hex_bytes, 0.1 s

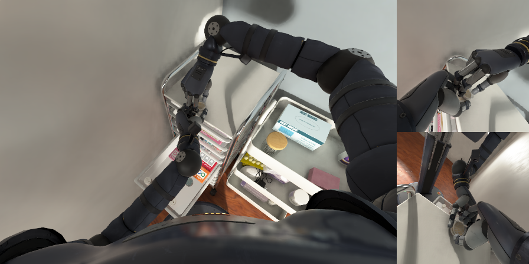R 3 477 372, 0 100 1, -59 1 -81, 35, tips 16 21 124, 23 71 125, 5 71 126, -10 40 61, -21 40 55. L 5 497 369, 58 31 76, 80 0 -61, 17, tips 15 -27 124, 14 -73 125, 6 -45 63, -10 -43 56, -22 -42 51. Camera 1422, 0 88 48, 100 0 0

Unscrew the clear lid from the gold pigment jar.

8008008008107F45DFCAA7FB7BA80D80682780F80B82B804800800800800800800800800800800800800F9E800800800800800800800800800800800800800800800
